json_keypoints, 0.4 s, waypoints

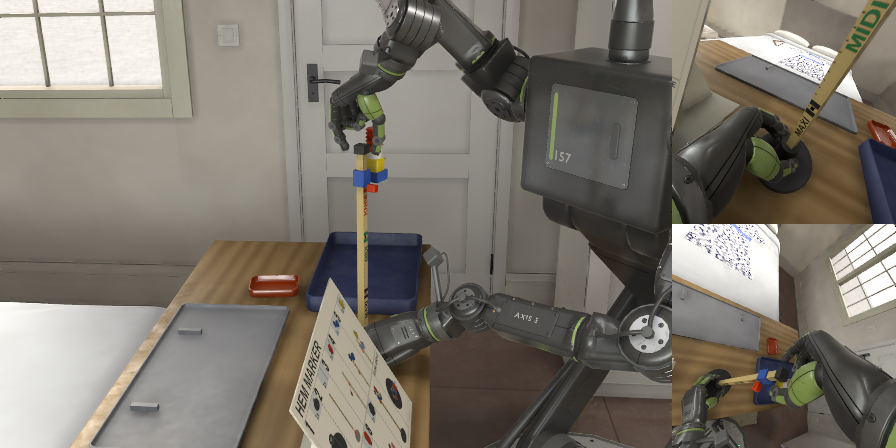R 392 -194 389, -15 -6 -99, 39 -92 0, 26, tips 15 18 124, 15 75 125, 6 43 74, -10 41 65, -22 40 59. L 392 -191 33, -5 -80 -60, -100 6 1, 29, tips 16 -24 124, 24 -67 125, 7 -69 125, -10 -43 56, -22 -42 51. Base. Camera 1097 785 712, -52 -78 -35, -83 56 -3
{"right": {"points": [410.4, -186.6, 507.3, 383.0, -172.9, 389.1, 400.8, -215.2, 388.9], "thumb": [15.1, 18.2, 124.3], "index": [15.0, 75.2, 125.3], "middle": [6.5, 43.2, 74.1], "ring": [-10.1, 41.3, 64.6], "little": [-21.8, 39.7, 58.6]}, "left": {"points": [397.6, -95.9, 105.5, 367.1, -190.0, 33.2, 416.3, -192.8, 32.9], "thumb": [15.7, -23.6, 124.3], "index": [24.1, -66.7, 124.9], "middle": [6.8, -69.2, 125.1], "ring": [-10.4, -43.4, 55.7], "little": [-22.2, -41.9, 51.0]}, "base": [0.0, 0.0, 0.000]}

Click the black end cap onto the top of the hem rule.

{"right": {"points": [414.1, -185.9, 522.0, 385.7, -168.1, 403.9, 405.7, -215.5, 403.2], "thumb": [15.1, 14.2, 124.3], "index": [15.0, 79.2, 125.3], "middle": [6.5, 43.2, 74.2], "ring": [-10.1, 41.3, 65.1], "little": [-21.6, 39.7, 58.6]}, "left": {"points": [397.9, -95.7, 104.8, 374.4, -189.8, 32.1, 409.4, -191.7, 31.7], "thumb": [19.0, -56.8, 112.3], "index": [21.7, -47.9, 117.9], "middle": [5.9, -54.1, 119.7], "ring": [-10.6, -43.7, 55.4], "little": [-21.6, -41.5, 51.0]}, "base": [-0.1, 0.1, 0.000]}
